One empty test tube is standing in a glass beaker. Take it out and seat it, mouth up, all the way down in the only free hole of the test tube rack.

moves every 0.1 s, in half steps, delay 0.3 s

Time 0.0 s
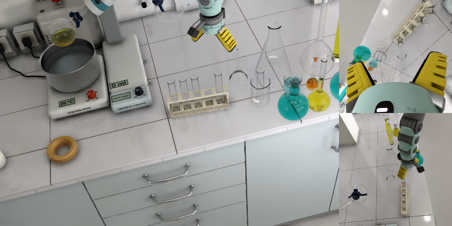C547 R504723525500600500417500556087e525636515

hold
R500500498
R501502494498502498500
R503504486496502498500
R506506479492502495500
R511508471489504493500
R512508461487506491500
R515510449483508488500
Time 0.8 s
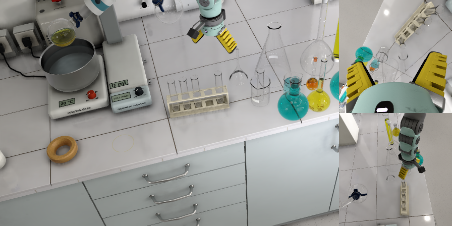C547 R504724523502600498418503557087e524637514

R516510441479510486500
R519508434478510484500e501520494
R517504427476510481500
R518500419470510479500
R512494417468510481500
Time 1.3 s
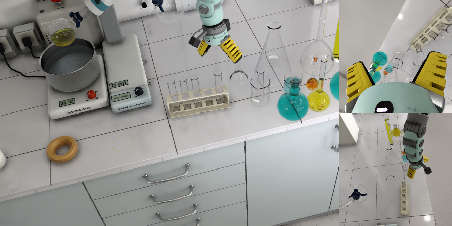C547 R508726510512598482423520561087e523639513

R506488420465512484500
R495484433467512489500e505528509
R479482454470512495500e508532517
R468482477474514501500
R460486500479516508500
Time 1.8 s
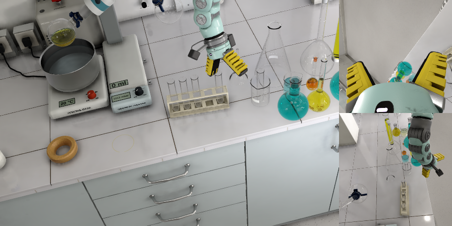C547 R511724489524586455435549558087e523645511

R456490520483518512500
R452490537488520517500
R459496548490522517500
R462498561494524518500e532536539
R471504569496524516500e537538536
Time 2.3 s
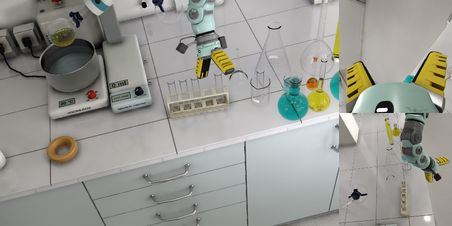C547 R501720487512576436440557556087e525652517

R482506577498524516500
R492510582501526514500
R500514584501526512500e543540528
R506516585503528510500e546546523
R518520580505528507500e549544517
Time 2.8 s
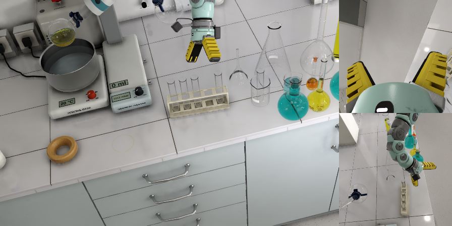C547 R493721505487574434445551567087e532660527

R522518577505528507500e549540513
R527520571506528505500e548540507
R530518565508528503500
R535518556508526503500
R537516550510524503500
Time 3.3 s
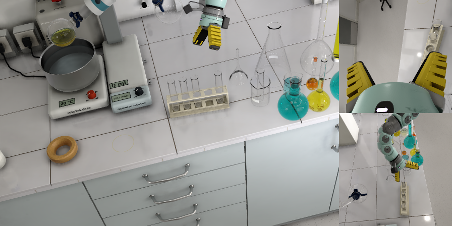C547 R497725527465574443461544581087e544670533

R542514544510522501500
R544510539510520499500
R549512535512518497500
R550510527513514495500
R550506519513510495500e546518486
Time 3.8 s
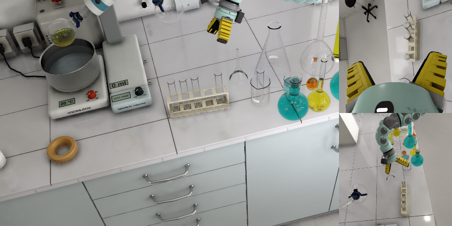C547 R507729541453578459480536591087e557680533

R549504515515508495500e548516487
R548504507515504493500e542514484
R544502502513502491500e536510483
R540500498513500491500e534506483
R535498493513498491500e532504483
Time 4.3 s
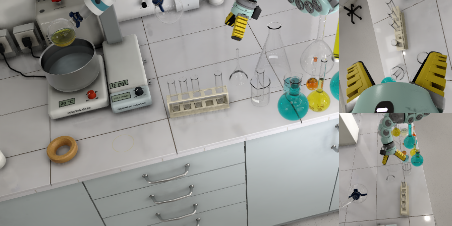C547 R521731547452584475492524597087e569686529

R533500487513496491500e532504481
R532500483511494491500e528502483
R528498481511492491500e526500482
R526500479509492491500e524500484
R520500478509492493500e520500486
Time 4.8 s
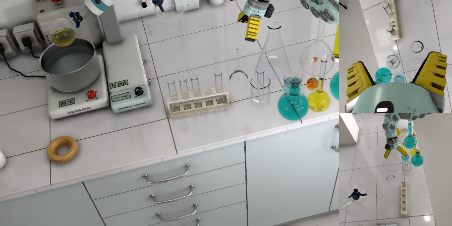C547 R531730546460590486492512599087e579688524

R520500478507492493500e518500486
R518500478507492493500e515498487
R516500480507492493500e513496489
R512500479505490492500e509498491
R510500479505492494500e509498491
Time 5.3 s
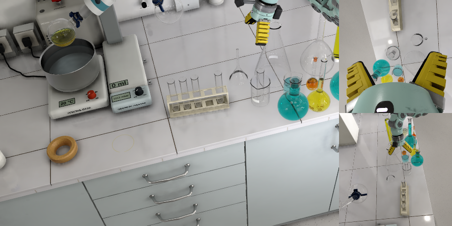C547 R538730540467594491485504599087e585688519

R510502483503494494500
R508500485502494496500
R503498488502494498500
R503500492502496498500
R502500496
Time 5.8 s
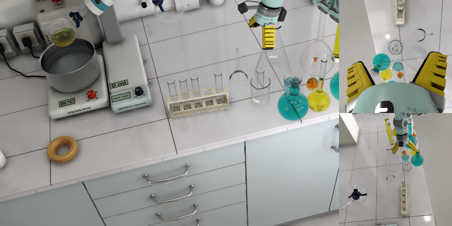C547 R541730535474596493478501598087e588687517

hold
hold
R500516500500500500467e506498505
R498534500e510500505
R500556500
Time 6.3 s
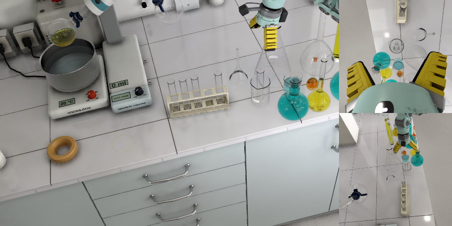C547 R542730533475597494476500597087e589687515

R500572500
R502580498
R502578498500500500500
R500558500
R500536500
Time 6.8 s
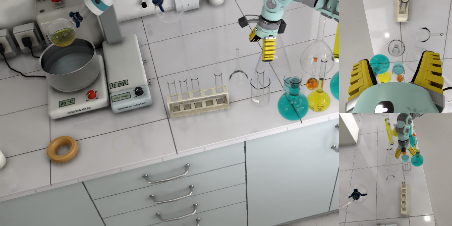C547 R542743533475597493476501597074e589690515

R502518500
R500506500
hold
hold
R502516500
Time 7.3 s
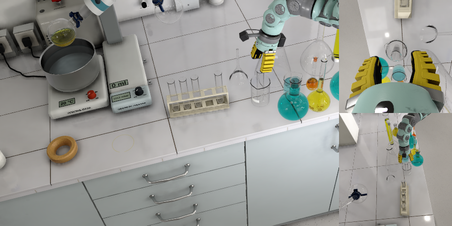C547 R542755533475597493476500597055e587695513

R504534500
R506548499
R504552498500500500487
R502546498
R502534500
R502520498
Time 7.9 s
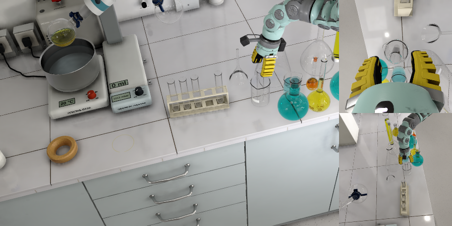C547 R542761533475597493476500597055e586697512

hold
R500500500
R500500502502500500460
R500500500500500500460
R500500500500500500460
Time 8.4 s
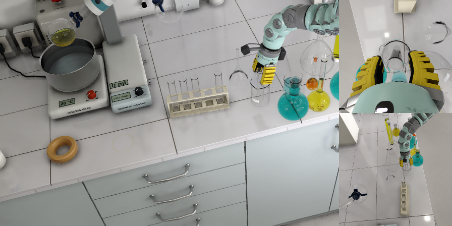C547 R543769533475597493476501597044e583700511

hold
hold
hold
hold
hold
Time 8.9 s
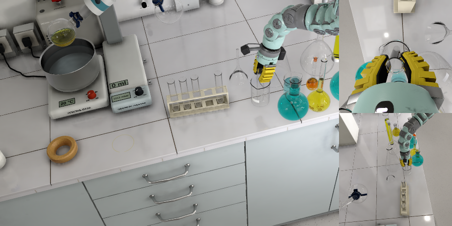C547 R543769533475597494476500597022e583700511

hold
hold
R502488500
R502470500
R500448500
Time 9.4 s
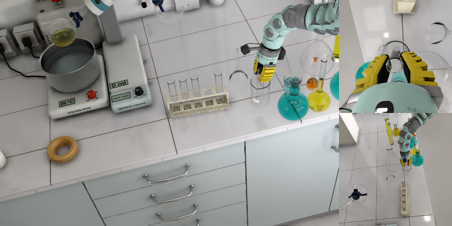C547 R543769533475597494476500597019e583700511

R500430500
R498410500
R494398499
R486396501
R472402501498502500500
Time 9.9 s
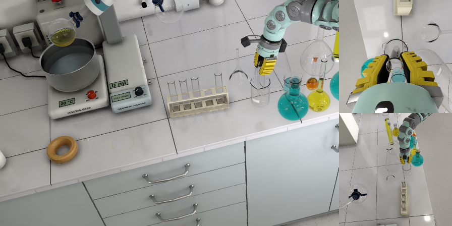C547 R543758533475597495476499597019e588696512

R443420504498504500500
R417442504498508500500
R399462504498510500500e407474523
R393474503500510500500
R391482505502510500500
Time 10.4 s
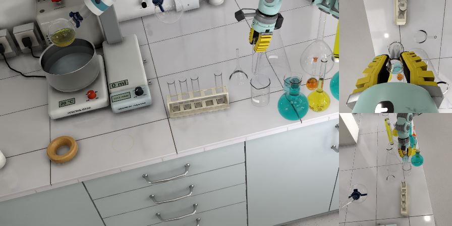C547 R537733533474597495478499597018e586686518

R393488501502510502500
R407490503502508502500
R423494502502506500500
R443496502502504500500
R464496500502504502500
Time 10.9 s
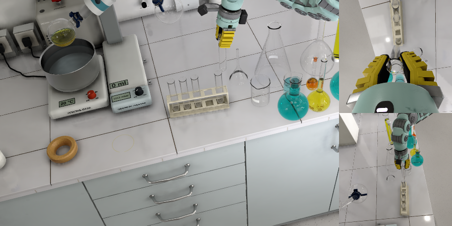C547 R509727534475597495486501599018e559680520

R484498502
hold
hold
hold
hold
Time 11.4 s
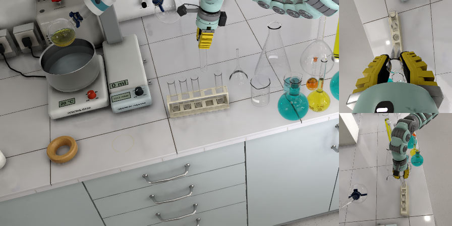C547 R495726534474597497490500600018e545676517

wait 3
R500504502
R500514502e500516500
R500530500e500534500
R502546498e500548500
R500554500e498552498
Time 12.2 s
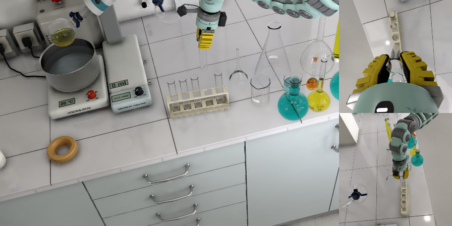C547 R495726535474597497490500600018e545676517

R500560502e496552498
R500554500e498550498
R500546498e500548498
R500540500e500546500
R500532500e500542502
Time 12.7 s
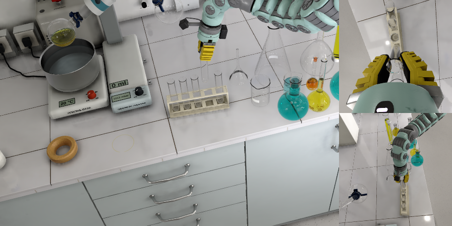C547 R495740535474597497490500600018e545688517

R500518500
hold
hold
hold
hold
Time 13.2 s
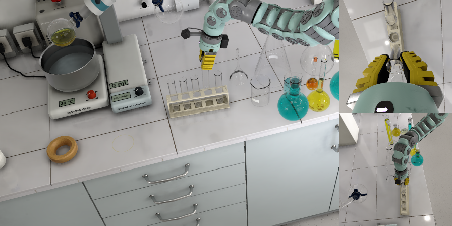C547 R495748534474597497490500600018e545699517

R500500500
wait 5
R500512500501500494500
R498526500501500490500
R498530498501500492500
R498528500
R500534500
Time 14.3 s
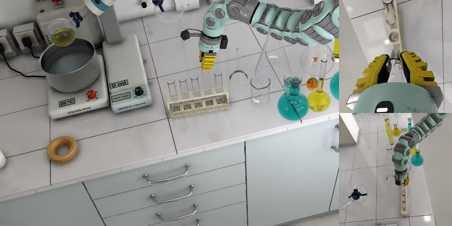C547 R495750534477597497490501600018e544698517

R500538500
R500542500
R500544502
R500538500
R500528500
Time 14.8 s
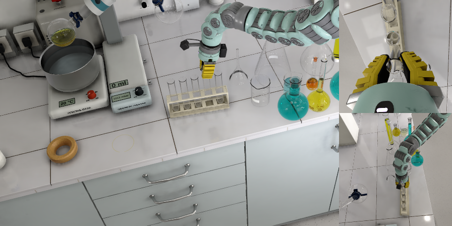C547 R495760534479598497490501600018e540700514

R502520502
R500514500
R500506500
hold
hold
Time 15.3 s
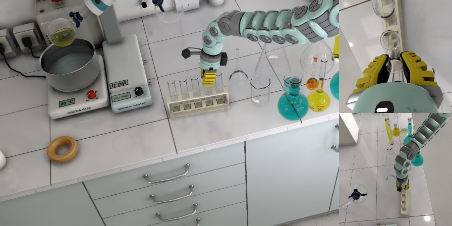C547 R495768534479598498490500600018e536701513

R502502498500500500529
hold
R500502500
hold
hold
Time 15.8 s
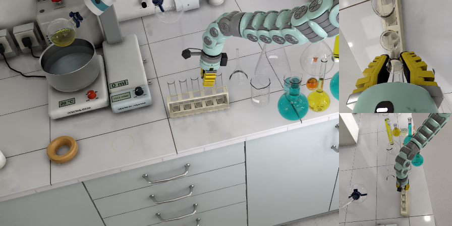C547 R495769534479598498490500600018e536701513

hold
hold
hold
R500494500500500500526
R500480500
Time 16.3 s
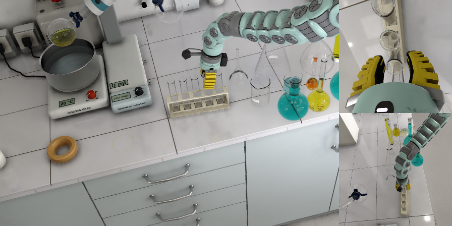C547 R495769534479598498490500600044e536701513

R500464500
R500446500
R500434500
R500432500
R502442502
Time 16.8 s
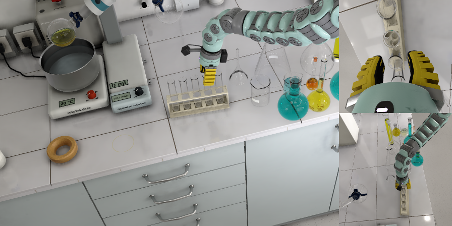C547 R495763534479598498490500600050e538701513

R498458502
R500478500
R498488500
hold
hold
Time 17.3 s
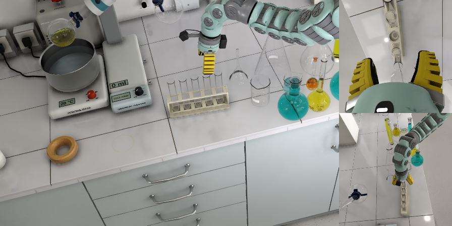C547 R495748534479598498490500600071e542697516

hold
hold
hold
hold
R498500500
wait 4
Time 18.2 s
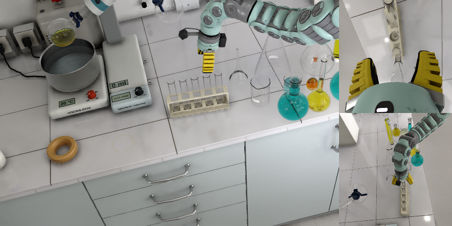C547 R495748534479598498490500600071e542696516

hold
hold
hold
hold
hold
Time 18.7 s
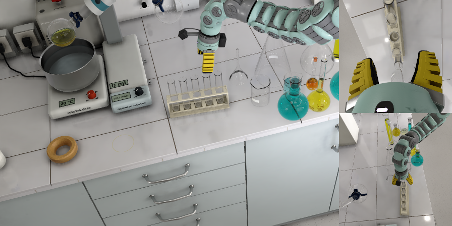C547 R495748534479598498490500600071e542696516

hold
hold
hold
hold
hold
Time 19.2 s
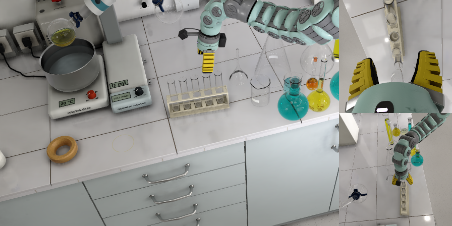C547 R495748534479598498490500600071e542696516

done
